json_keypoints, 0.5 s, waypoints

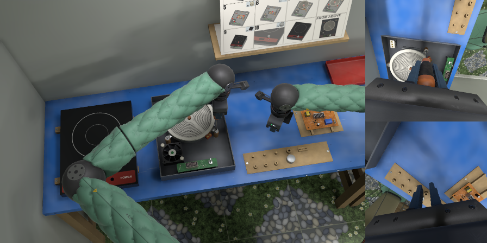R 656 -121 117, 0 0 -100, 75 -66 0, 17. L 730 74 203, 0 0 -100, -97 24 0, 29. Base. Camera 105 317 1415, 46 -8 -89, -26 -96 -5
{"right": {"points": [656.0, -120.5, 237.3, 641.8, -108.3, 117.3, 669.8, -133.2, 117.3]}, "left": {"points": [730.4, 74.5, 322.8, 706.3, 80.2, 202.9, 753.8, 68.7, 202.8]}, "base": [0.0, 0.0, 0.000]}

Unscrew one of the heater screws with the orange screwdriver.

{"right": {"points": [656.2, -120.4, 237.4, 641.9, -108.2, 117.4, 669.9, -133.0, 117.4]}, "left": {"points": [731.3, 74.8, 319.5, 724.1, 67.5, 199.5, 738.1, 81.8, 199.5]}}
